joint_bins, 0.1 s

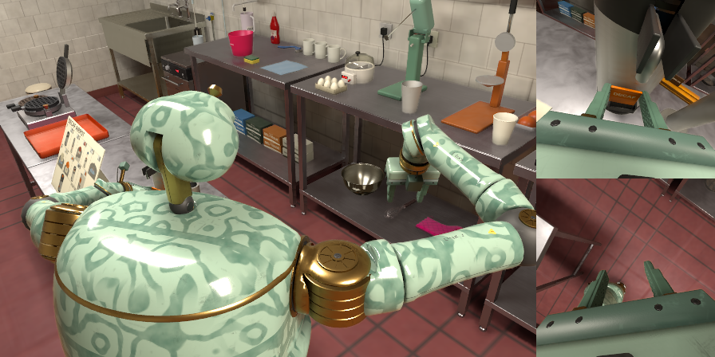R joints 97 64 -81 105 -125 100 -3, 515 -324 315, 32 9 -94, 24 -97 -1, 59. L joints 57 59 -70 56 -37 24 -81, 641 497 131, 84 -25 -48, -27 -96 2, 47. Torso joints 370. Base. Camera -417 -322 925, 80 30 -52, 31 -95 -6

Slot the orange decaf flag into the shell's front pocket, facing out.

128 128 128 128 128 128 128 138 129 129 125 131 127 124 132 99 128 128 128 128
